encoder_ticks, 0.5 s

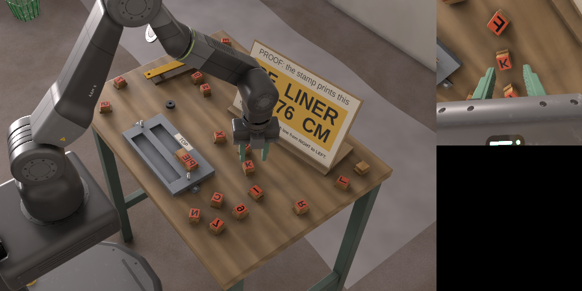R joints 17 43 87 1 50 -76, 519 -208 64, 0 1 -100, 85 -52 -1, 44. Torso joints 429. Base. Camera -72 -870 1114, 39 53 -75, 81 -59 0
2243,2537,3037,2055,2622,1182,44,429,0,0,2048

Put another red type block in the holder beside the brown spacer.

2320,2687,2728,2048,2781,1371,44,429,0,0,2048
